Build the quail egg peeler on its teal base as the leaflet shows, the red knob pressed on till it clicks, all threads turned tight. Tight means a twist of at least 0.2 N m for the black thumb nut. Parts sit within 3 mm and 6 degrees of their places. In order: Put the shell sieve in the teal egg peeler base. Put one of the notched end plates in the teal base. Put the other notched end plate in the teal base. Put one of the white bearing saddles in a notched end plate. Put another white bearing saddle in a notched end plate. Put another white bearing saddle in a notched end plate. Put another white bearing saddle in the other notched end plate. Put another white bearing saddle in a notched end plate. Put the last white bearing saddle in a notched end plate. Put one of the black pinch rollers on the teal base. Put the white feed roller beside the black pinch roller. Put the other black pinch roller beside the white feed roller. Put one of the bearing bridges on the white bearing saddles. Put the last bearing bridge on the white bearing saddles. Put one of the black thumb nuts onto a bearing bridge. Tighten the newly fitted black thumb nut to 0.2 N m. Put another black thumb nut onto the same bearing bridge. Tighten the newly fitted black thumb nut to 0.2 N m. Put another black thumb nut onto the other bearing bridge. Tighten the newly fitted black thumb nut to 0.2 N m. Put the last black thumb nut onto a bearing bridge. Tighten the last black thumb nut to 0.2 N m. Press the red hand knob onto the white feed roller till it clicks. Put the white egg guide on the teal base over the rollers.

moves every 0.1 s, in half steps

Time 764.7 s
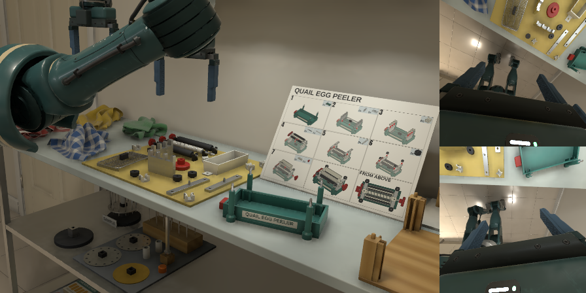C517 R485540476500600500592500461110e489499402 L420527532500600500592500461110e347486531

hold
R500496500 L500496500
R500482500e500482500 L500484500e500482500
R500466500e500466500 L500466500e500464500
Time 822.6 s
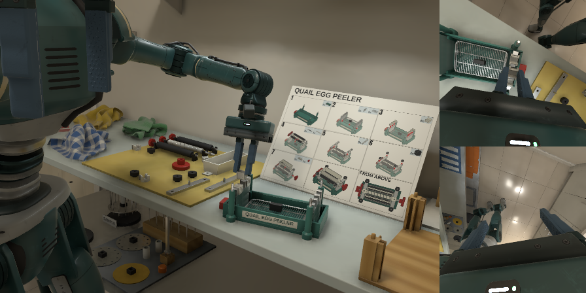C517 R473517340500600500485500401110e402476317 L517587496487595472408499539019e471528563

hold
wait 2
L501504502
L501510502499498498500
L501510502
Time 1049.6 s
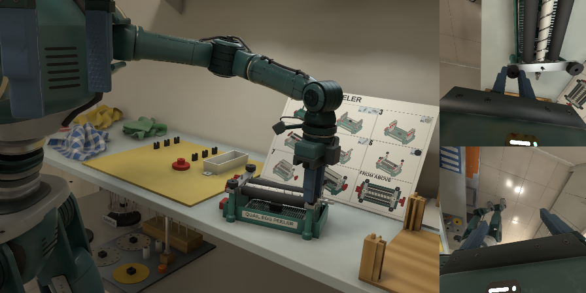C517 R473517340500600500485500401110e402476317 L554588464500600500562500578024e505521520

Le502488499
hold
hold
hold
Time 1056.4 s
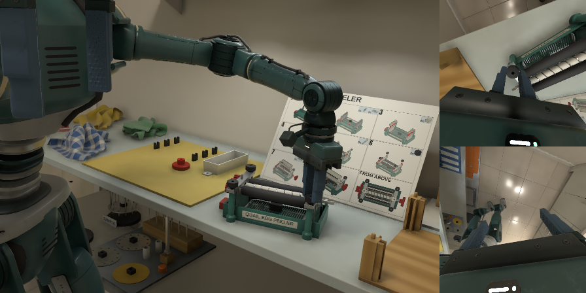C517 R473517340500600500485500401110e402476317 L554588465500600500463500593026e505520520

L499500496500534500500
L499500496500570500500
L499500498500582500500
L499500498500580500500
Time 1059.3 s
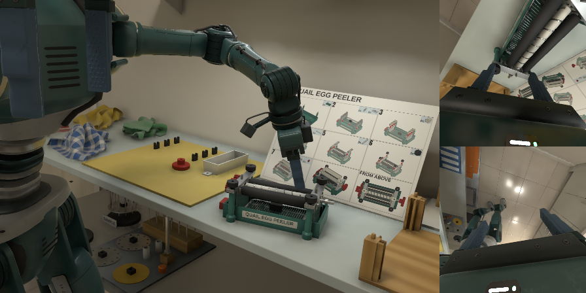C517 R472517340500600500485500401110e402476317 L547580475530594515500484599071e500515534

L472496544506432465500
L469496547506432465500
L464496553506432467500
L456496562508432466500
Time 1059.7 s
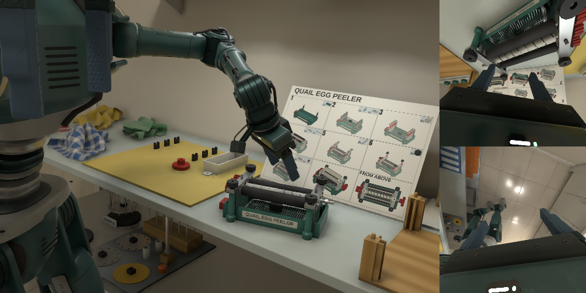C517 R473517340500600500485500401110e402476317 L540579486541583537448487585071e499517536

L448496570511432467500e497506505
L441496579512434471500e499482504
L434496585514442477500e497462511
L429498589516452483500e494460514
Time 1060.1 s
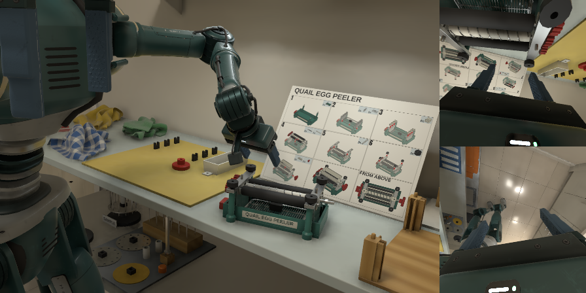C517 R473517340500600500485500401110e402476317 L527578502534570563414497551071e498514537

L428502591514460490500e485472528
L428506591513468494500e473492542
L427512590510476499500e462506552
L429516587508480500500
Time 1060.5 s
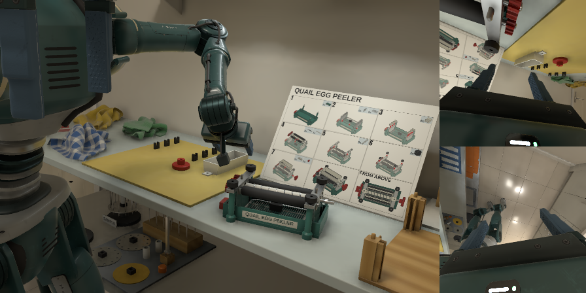C517 R473517340500600500485500401110e402476317 L512580522522562576404499529071e492512546

L430520585506484498500
L431524582506488498500
L430526585504490501500
L433526581504494501500
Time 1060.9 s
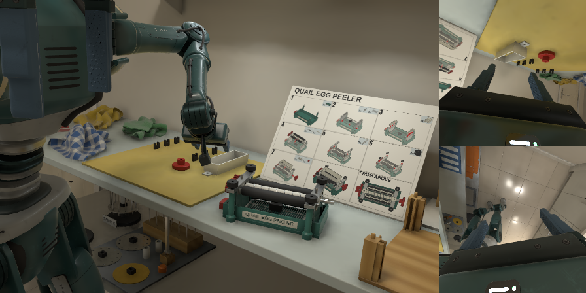C517 R473517340500600500485500401110e402476317 L497584540515559580402500519071e478514560

L432530580502496499500e401522560
L432530580e386522556
L434528579502496499500e387508548
L441528573e405496531
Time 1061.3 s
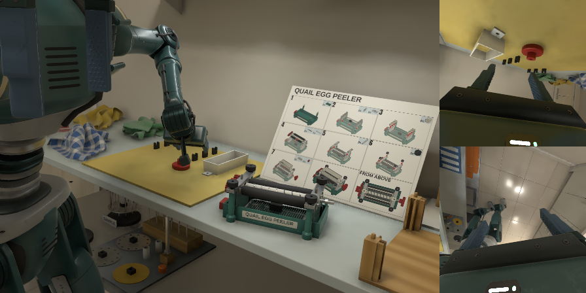C517 R472517340500600500485500401110e402476317 L482591557513558581401500516071e456517572

L458528553e440494516
L475524529e475498506
L489514512
hold
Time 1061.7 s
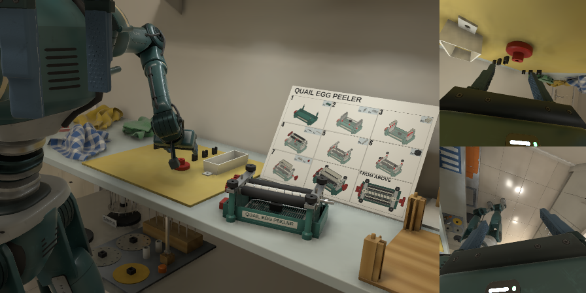C517 R473517340500600500485500401110e402476317 L475596565513557581401500516071e447516574

L500500500
hold
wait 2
L497516499501498502500
L494530495
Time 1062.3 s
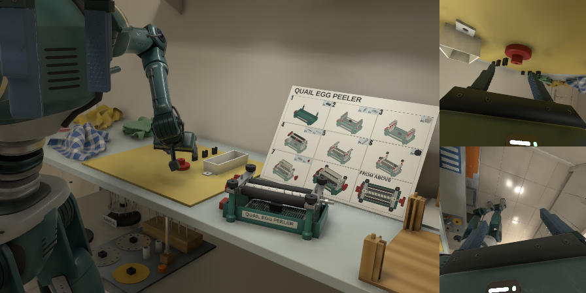C517 R472517340500600500485500401110e402476317 L475598565512557581401499515071e449517574

L494536495500498500500
L495536497e522520491
L497530499
L497522499
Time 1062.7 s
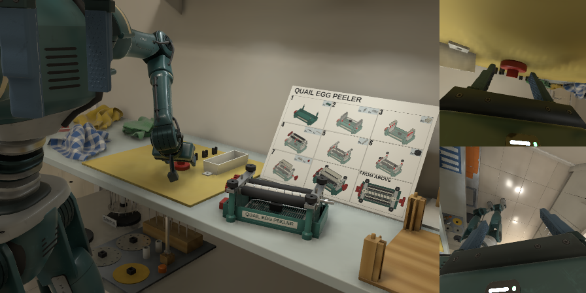C517 R473517340500600500485500401110e402476317 L474605564511557581401499514071e454521572

L500512500
L500504500
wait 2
L500500500500500500460
L500500500500500500460
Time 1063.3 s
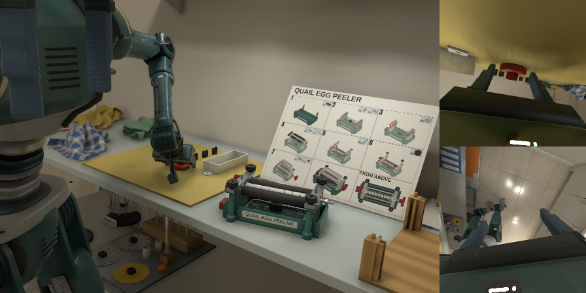C517 R473517340500600500485500401110e402476317 L474606564511557581401499514069e455522571

L500500500500500500460
L500500500500500500460
L500500500500500500490
L500500500500500500490
L500500500500500500490
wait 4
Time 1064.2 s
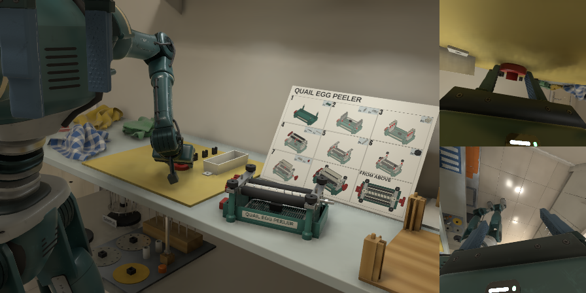C517 R473517340500600500485500401110e402476317 L474606564511557581401499514054e455522571

L506480494
L517462480
L536456455
L555458435
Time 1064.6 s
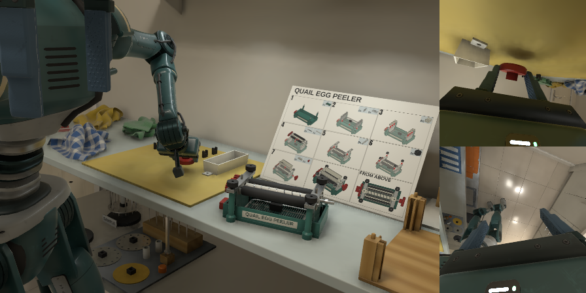C517 R472517340500600500485500401110e402476317 L480598557511557581401499514054e456521571

L563462426
L562464424e585506457
L560464425e602480443
L561462427e601464435
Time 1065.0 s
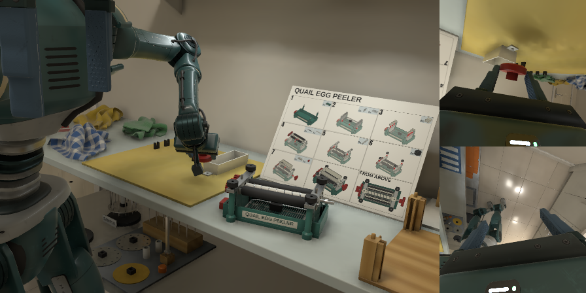C517 R472517340500600500485500401110e402476317 L493590541512557581401499514054e474522562

L563460426497498499500e586462434
L563464426494494495500e569466439
L565466425487490493500e554470444
L569466424480486489500e541464456
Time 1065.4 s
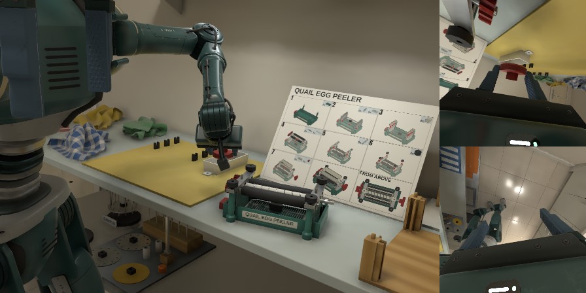C517 R473517340500600500485500401110e402476317 L507582525509562578400504509054e490514548

L569470426467480483500e523462472
L572474428457472476500e510470484
L567478438451466471500
L557484449447464470500
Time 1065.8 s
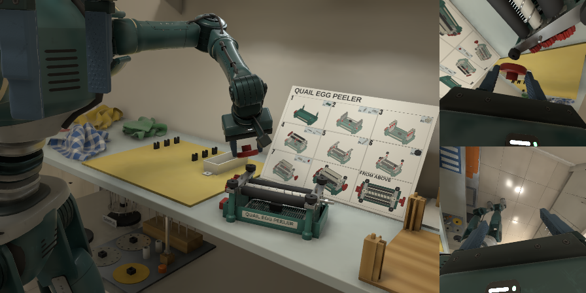C517 R473517340500600500485500401110e402476317 L522577510507582556404521482054e493508545

L551488461444462469500
L544492467444462467500
L542496472444462467500
L542496474444462469500
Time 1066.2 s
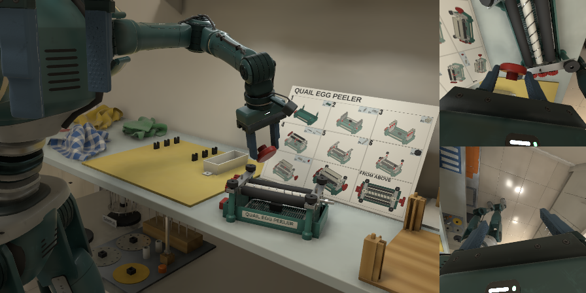C517 R473517340500600500485500401110e402476317 L532575503518596522420527446054e486509553

L546496473444462469500
L549496470444462469500
L560496463444462469500
L570498455446462468500
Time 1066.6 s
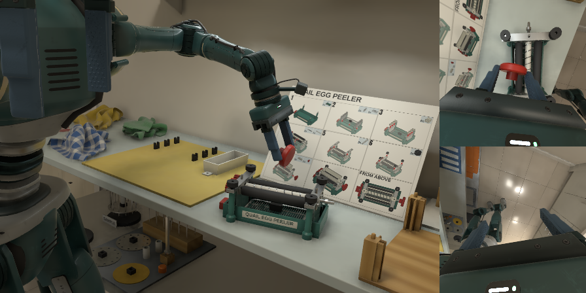C517 R472517340500600500485500401110e402476317 L544574495538592490446514417054e479513560

L580506448454468472500
L585514438464476478500
L584520434479486488500e555520447
L580526435492494494500e562516435
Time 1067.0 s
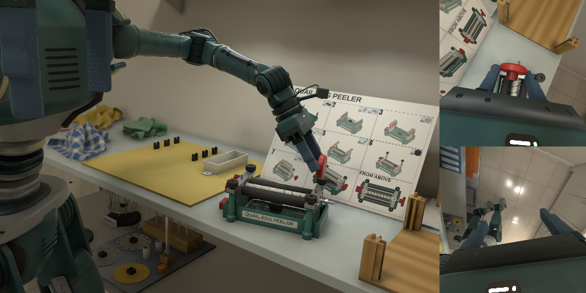C517 R473517340500600500485500401110e402476317 L560576484552583478460500408054e485518553

L577532437e561516427
L568540441
L548552458
L526564475500502500500
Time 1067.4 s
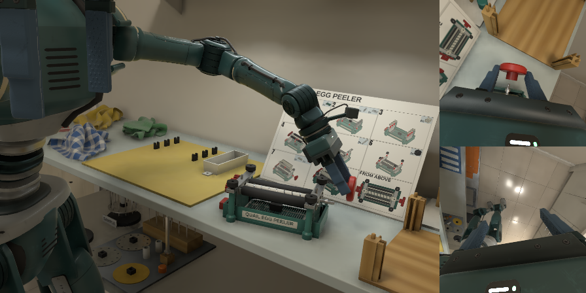C517 R473517340500600500485500401110e402476317 L576586472553582477461499408054e497522538

L510560491
L502544499
L500524500
hold
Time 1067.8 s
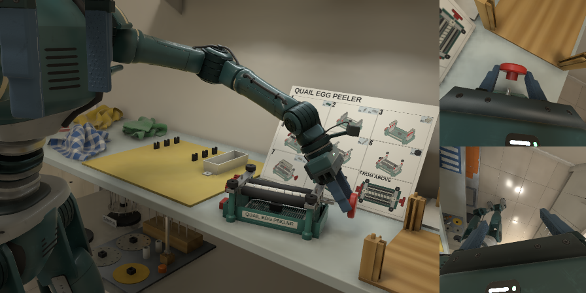C517 R473517340500600500485500401110e402476317 L577594471552582477461499408054e498527535

L497502499
hold
hold
hold
L499502503499500498500
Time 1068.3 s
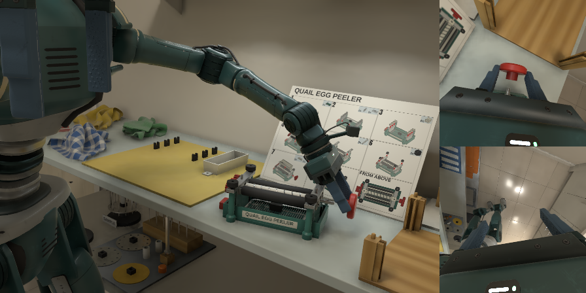C517 R473517340500600500485500401110e402476317 L576594471553582477461500408054e498527535

L495504506499498498500
L492502507499498498500
L487500506
L481500508
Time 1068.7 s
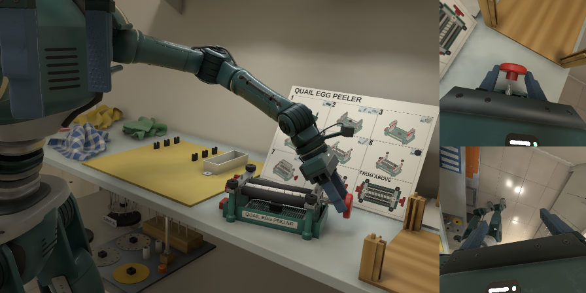C517 R473517340500600500485500401110e402476317 L574595472554581477461500408054e496528537

L481500508
L483500507
L487500504
L492500502
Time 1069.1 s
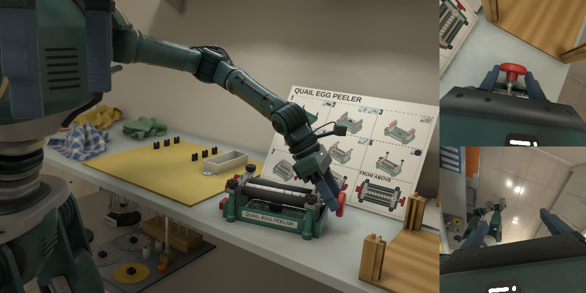C517 R473517340500600500485500401110e402476317 L571595474554581477461500408054e494528540

hold
hold
L489500505
L478498509
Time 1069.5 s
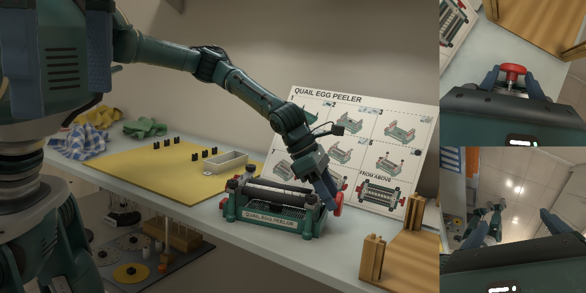C517 R473517340500600500485500401110e402476317 L569595475554581477461500408054e494527541

L474498510e489492518
L474502510
L472506511
hold
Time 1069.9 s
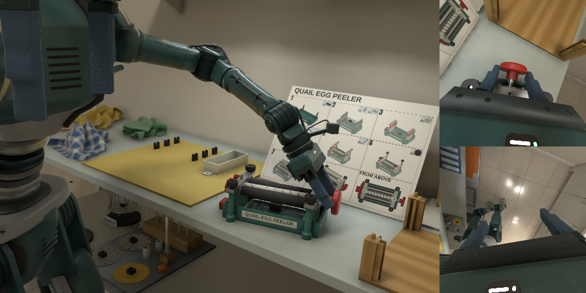C517 R473517340500600500485500401110e402476317 L568594475556580477461500408054e492527543

hold
hold
hold
L490504503
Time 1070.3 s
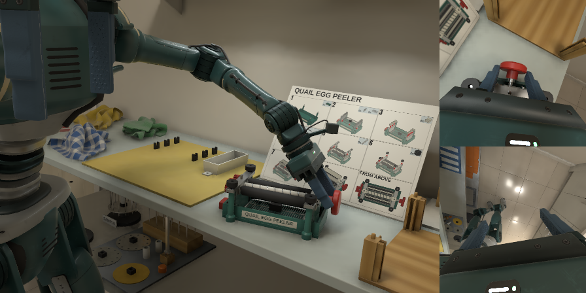C517 R473517340500600500485500401110e402476317 L568594475555580477461500408054e492527544

L500504500
L510500497
L515500493
L513500494
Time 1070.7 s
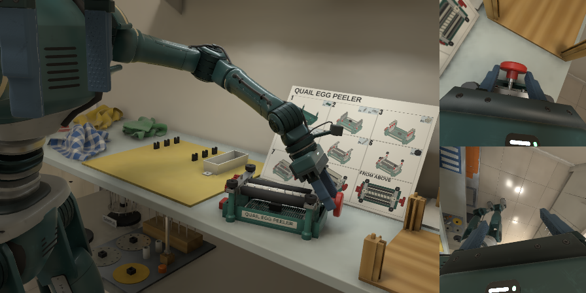C517 R472517340500600500485500401110e402476317 L569595475553582478462500408054e494527541

hold
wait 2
L500498500
L496498501
L496498501
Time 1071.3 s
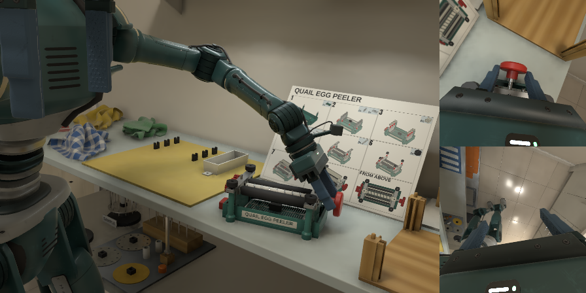C517 R473517340500600500485500401110e402476317 L569595475553581477461500408054e494527542

hold
L498500501
hold
L500500500500500500513
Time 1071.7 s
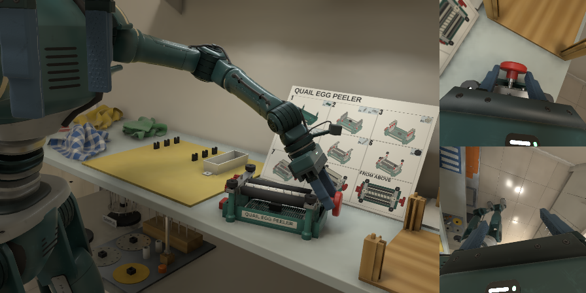C517 R473517340500600500485500401110e402476317 L569595475554581477461500408054e493527542

hold
hold
hold
hold
hold
